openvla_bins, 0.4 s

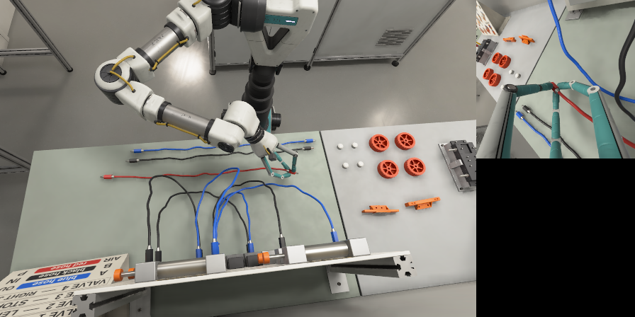R 178 44 895, 60 54 58, -78 27 56, 9, tips 0 -13 197, 9 4 199, -7 5 198. Base. Camera 904, 6 -37 -93

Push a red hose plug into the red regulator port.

144 125 127 132 167 172 83 128 137 122 117 122 118 138 122 118 128 128 128
